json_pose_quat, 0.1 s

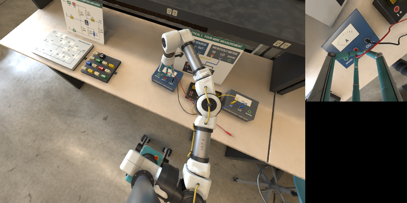R 635 175 116, 1 -3 -100, -97 -26 0, 1, tips 0 -5 199, 6 3 199, -8 4 199. Base. Camera 160 24 849, 32 18 -93, 48 -88 0
{"arm": {"position": [0.635, 0.175, 0.116], "rotation": [0.008, 0.794, -0.608, 0.013], "gripper": 0.001, "thumb": [0.000, -0.005, 0.199], "index": [0.006, 0.003, 0.199], "middle": [-0.008, 0.004, 0.199]}, "base": [0.000, 0.000, 0.000]}

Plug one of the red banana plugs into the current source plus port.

{"arm": {"position": [0.636, 0.175, 0.102], "rotation": [0.010, 0.794, -0.608, 0.013], "gripper": 0.027, "thumb": [0.000, 0.015, 0.190], "index": [-0.021, -0.012, 0.185], "middle": [0.018, -0.011, 0.186]}}
